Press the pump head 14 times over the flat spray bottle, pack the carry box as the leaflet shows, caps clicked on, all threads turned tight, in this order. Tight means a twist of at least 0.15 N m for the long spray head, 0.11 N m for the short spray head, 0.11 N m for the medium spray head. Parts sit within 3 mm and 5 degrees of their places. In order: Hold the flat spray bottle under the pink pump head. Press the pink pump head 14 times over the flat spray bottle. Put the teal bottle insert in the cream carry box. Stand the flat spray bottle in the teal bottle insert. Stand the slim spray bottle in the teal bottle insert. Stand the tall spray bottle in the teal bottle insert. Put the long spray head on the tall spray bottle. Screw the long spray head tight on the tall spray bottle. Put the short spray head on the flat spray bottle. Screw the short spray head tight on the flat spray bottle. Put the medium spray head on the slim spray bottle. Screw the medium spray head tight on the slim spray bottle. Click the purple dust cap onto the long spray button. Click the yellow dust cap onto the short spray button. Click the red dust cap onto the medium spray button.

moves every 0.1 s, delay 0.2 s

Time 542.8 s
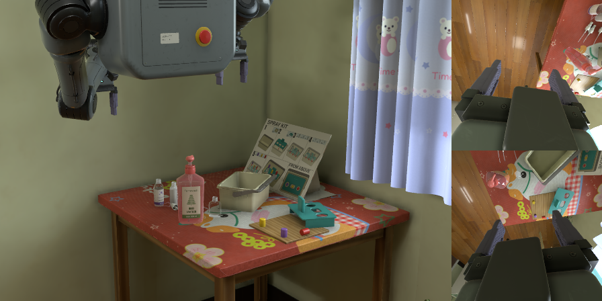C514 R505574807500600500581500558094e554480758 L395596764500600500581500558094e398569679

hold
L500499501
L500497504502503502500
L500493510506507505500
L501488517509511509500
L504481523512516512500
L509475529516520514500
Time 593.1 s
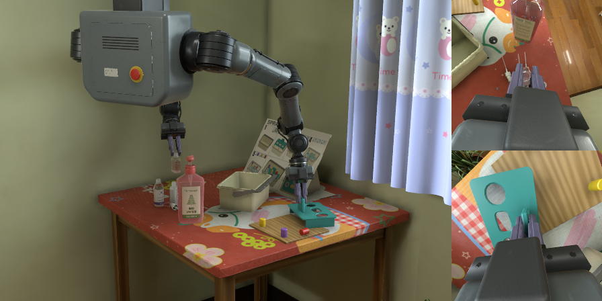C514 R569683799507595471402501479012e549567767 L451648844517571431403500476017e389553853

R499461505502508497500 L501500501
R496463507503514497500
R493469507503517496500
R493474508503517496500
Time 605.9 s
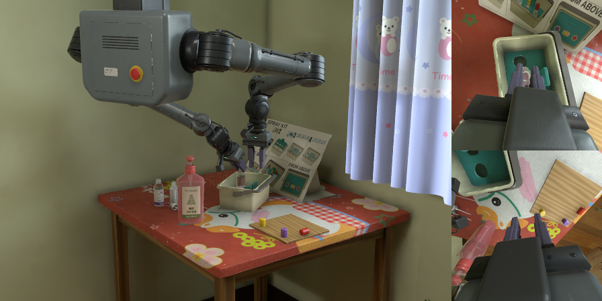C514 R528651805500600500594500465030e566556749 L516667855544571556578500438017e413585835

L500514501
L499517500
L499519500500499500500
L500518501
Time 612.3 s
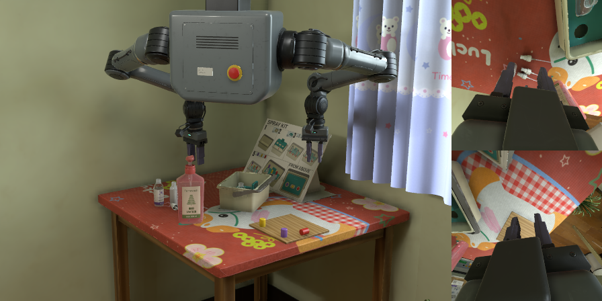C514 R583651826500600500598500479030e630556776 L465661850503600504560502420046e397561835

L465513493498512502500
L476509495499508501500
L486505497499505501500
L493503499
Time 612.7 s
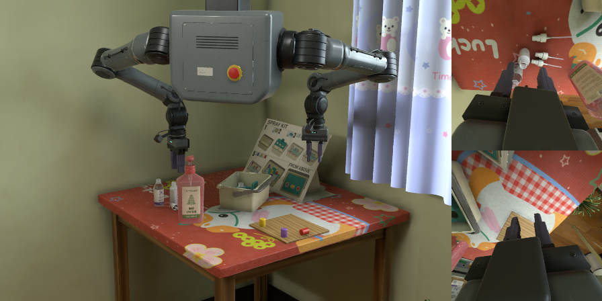C514 R583651826500600500598500479030e630556776 L450667847501600501546500411046e389559828

L497501500
hold
L500500500
hold
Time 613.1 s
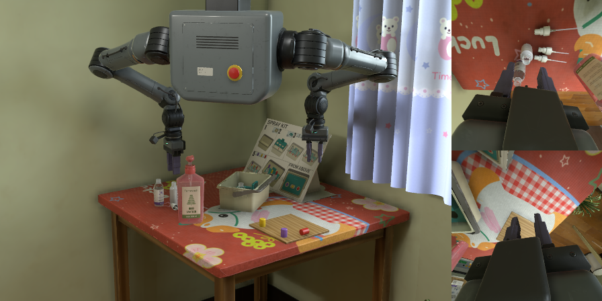C514 R583651826500600500598500479030e630556776 L448667846500600500544500410046e388558827

hold
hold
L500511500
L500522500499501500500
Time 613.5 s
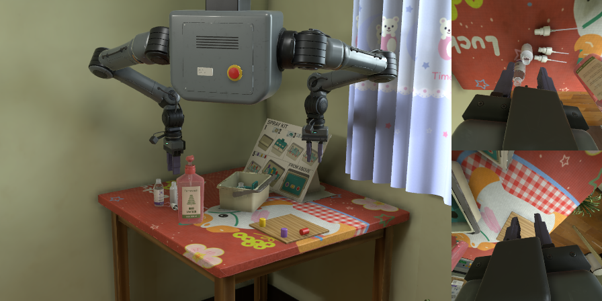C514 R583651826500600500598500479030e630556776 L448667846500600500544500410046e388558828

L500523499
L499519500
L499517500
L500515500
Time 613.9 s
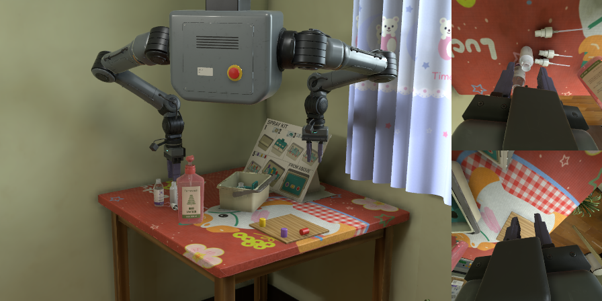C514 R583651826500600500598500479030e630556776 L448677846500600499543499410046e391563829

L501509500
L500503500
hold
L499500500501500500460
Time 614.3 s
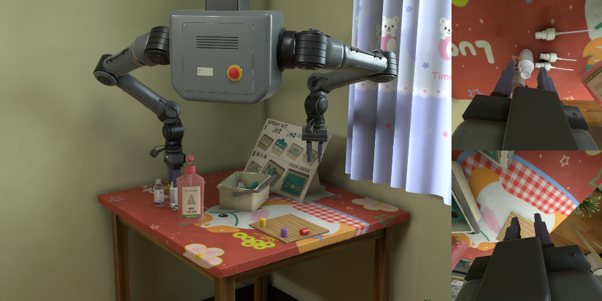C514 R583651826500600500598500479030e630556776 L448681846500600499543499410046e392565829

L500500500500500500460
L500500500500500500460
hold
L500500500500500500461
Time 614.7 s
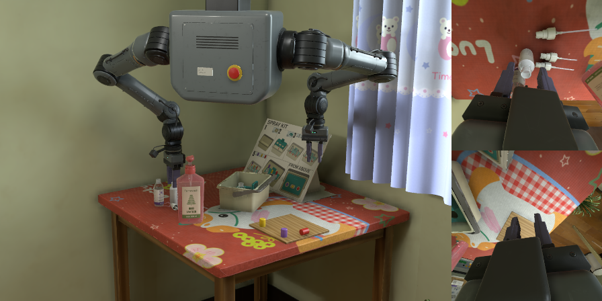C514 R583651826500600500598500479030e630556776 L448681846500600500543500410039e392565829

hold
hold
hold
hold
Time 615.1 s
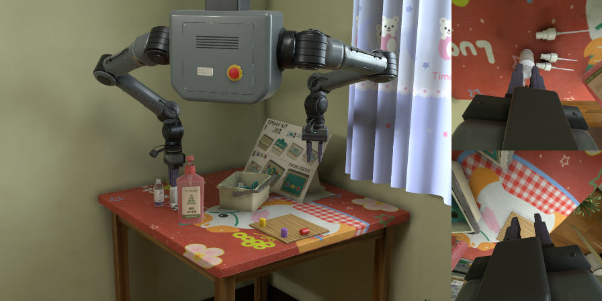C514 R583651826500600500598500479030e630556776 L448681846500600500543500410017e392565829

hold
hold
hold
L501484500
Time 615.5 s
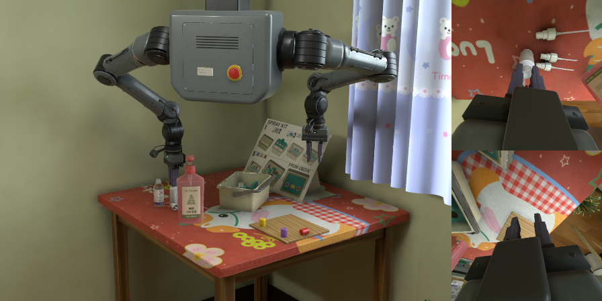C514 R583651826500600500598500479030e630556776 L448681846500600500543500410017e392565829

L503468500500499500500
L507460500
L514459498500498500500
L524460496500496500500
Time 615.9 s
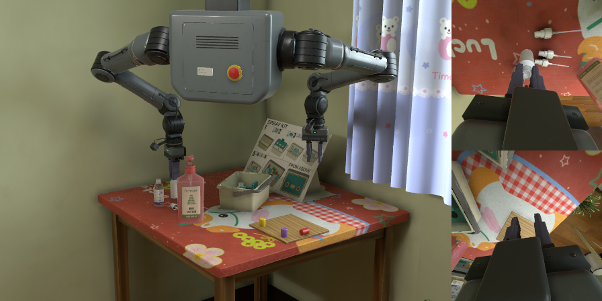C514 R583651826500600500598500479030e630556776 L449669846500600500544500410017e389560828

L531463496499496500500e515494516
L538470495499495500500e525498522
L544478494500494500500e534500527
L548489493500493500500e544498531
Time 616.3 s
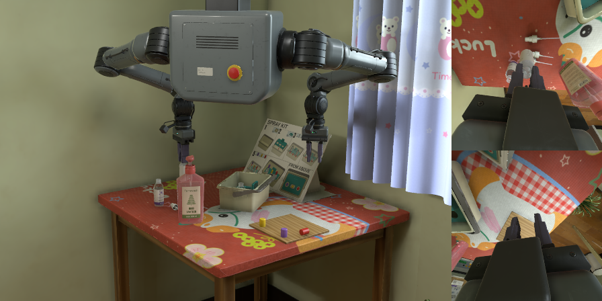C514 R583651826500600500598500479030e630556776 L462653845500600500550500413017e395558834

L550497493499493500500e550493532
L550499493499493500500e556488530
L550499493500493500500e556491524
L550500493500493500500e555498517
